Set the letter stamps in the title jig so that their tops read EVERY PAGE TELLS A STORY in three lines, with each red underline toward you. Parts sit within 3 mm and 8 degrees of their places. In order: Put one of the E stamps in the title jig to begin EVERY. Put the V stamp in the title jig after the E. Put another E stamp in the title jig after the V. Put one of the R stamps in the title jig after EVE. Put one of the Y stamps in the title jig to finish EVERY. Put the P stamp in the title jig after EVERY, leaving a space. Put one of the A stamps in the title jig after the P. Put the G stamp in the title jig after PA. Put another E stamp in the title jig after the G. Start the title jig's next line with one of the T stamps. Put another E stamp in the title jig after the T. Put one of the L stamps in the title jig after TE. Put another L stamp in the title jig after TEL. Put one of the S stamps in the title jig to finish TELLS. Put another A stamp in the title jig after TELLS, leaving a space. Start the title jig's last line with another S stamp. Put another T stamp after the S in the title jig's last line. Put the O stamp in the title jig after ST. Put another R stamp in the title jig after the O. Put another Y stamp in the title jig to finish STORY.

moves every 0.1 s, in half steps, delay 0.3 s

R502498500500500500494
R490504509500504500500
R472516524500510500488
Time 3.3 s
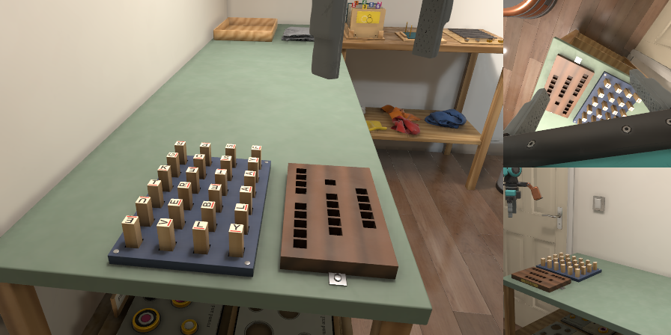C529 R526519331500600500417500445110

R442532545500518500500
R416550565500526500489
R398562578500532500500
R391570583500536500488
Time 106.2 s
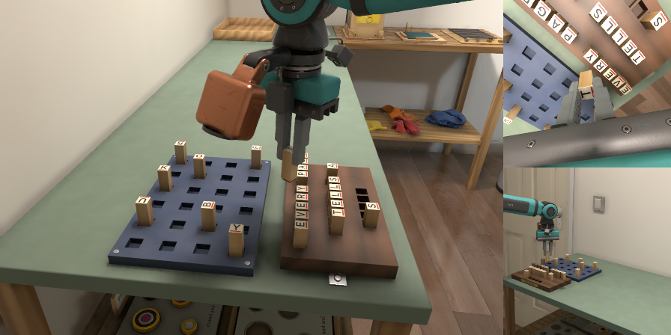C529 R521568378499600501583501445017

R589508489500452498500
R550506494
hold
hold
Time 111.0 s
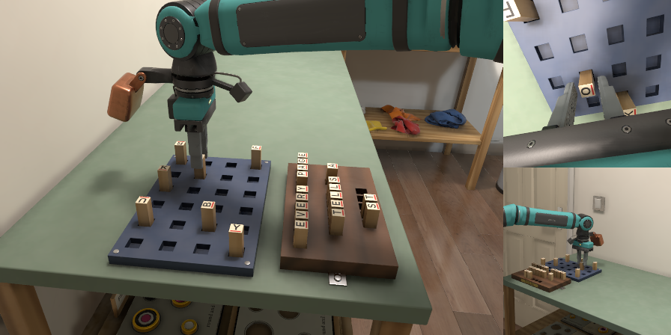C529 R476585409500600500488500401030

hold
hold
hold
R502496500500500500470
hold
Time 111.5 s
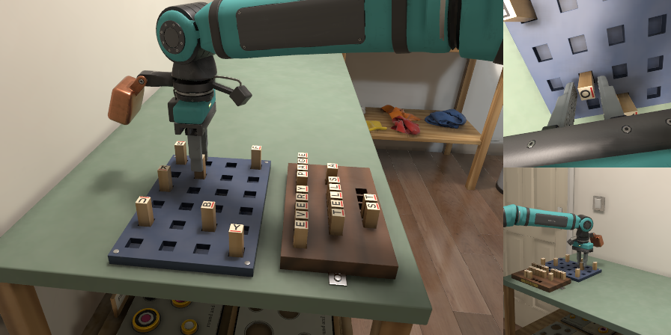C529 R476586409500600500488500401030

hold
hold
R502492498
R502470498
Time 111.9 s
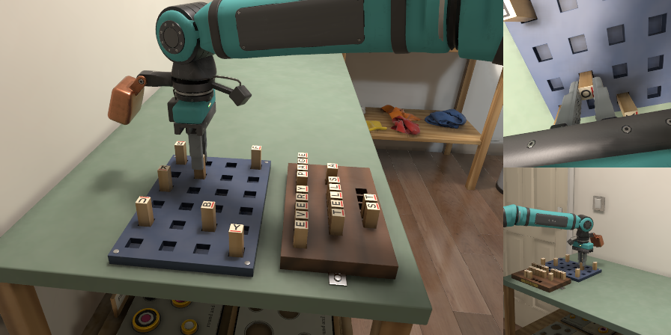C529 R476586409500600500487500401017

R504444499
R511418498
R521408493500496500500
R550416482500478500500
R580434469500454500500
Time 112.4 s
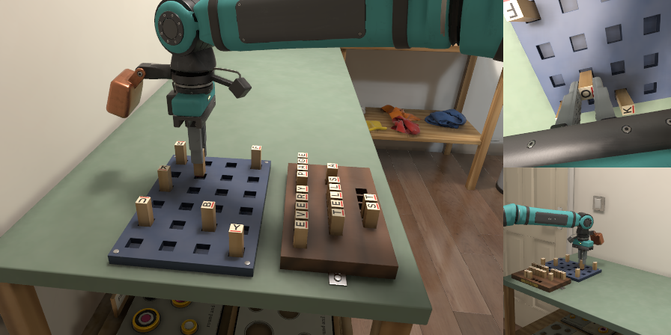C529 R477580409500600500488500401017

R617456455500426502500
R643474443500408500500
R663488436500396500500
R669494435500392500500
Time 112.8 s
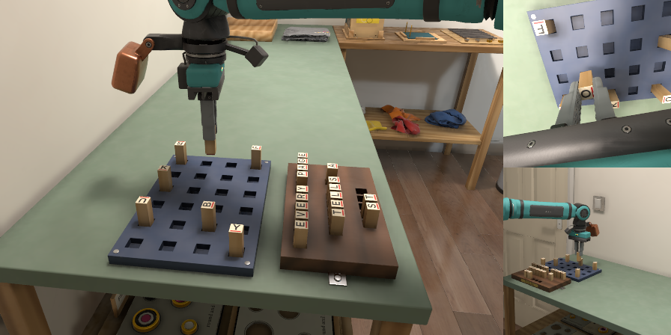C529 R487569405500600500508500400017

R671498436500390500500
R671498434498390498500
R669498433498390498500
R665498435498392498500
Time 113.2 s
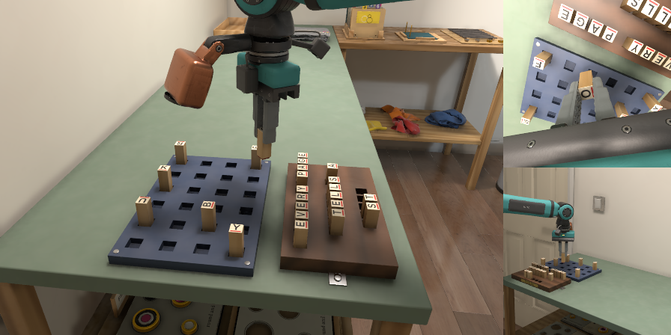C529 R512567395499600501562501421017

R643504445500408498500
R611508458500428498500
R569508473500456498500
hold
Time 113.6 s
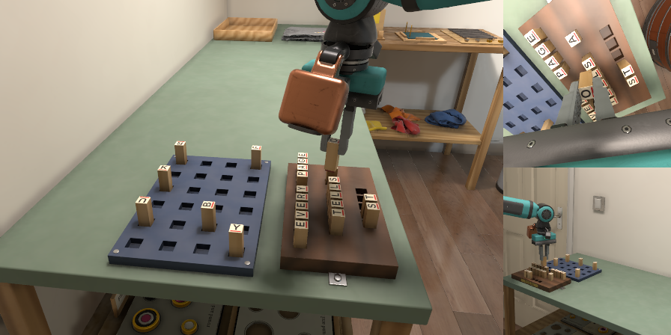C529 R538567384499600500595501469017

hold
R504498499
hold
hold
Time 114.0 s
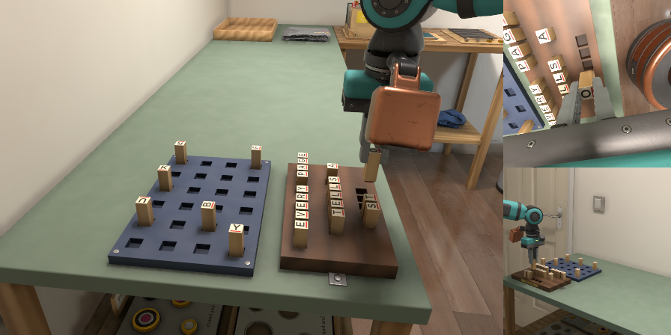C529 R546569381500600500599500488017

R502532498
R502564498
R502582498
R502576500
R502560498
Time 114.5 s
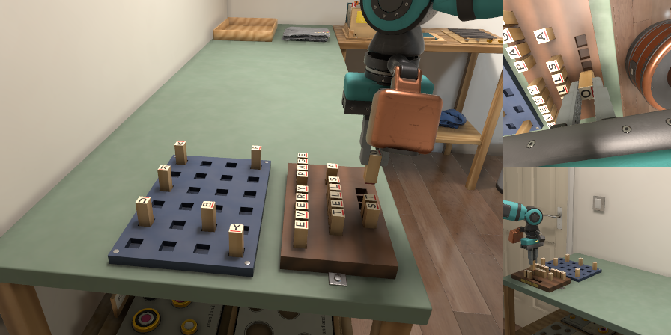C529 R547573381500600500599500488017

R502546498
R502528498
hold
hold
